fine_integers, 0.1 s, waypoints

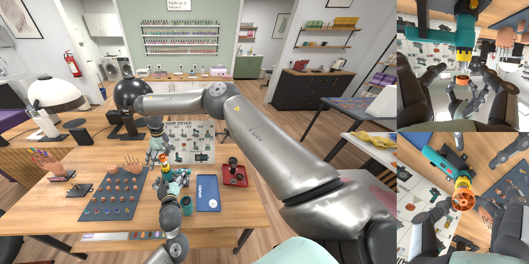R 643 -59 221, 0 -1 -100, -39 92 0, 34, tips 0 -26 144, 23 78 145, 0 26 146, -23 78 145. L 557 -52 157, 93 -11 -34, 13 99 1, 61, tips 0 40 145, 23 -101 131, 0 -39 147, -23 -101 131. Base. Head -24 36. Camera 135 -36 729, 74 -32 -59, -40 -92 0
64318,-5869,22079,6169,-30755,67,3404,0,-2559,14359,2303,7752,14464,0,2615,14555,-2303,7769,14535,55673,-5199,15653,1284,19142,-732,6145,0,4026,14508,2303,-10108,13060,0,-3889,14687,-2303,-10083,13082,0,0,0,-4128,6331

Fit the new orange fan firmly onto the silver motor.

64421,-6132,21279,6348,-30715,103,1980,0,1595,11987,2303,7733,14470,0,-3338,10066,-2303,7760,14542,55716,-5177,15658,1281,19145,-734,6158,0,4003,14508,2303,-10329,12843,0,-3865,14690,-2303,-10313,12857,-8,-9,0,-4101,6331
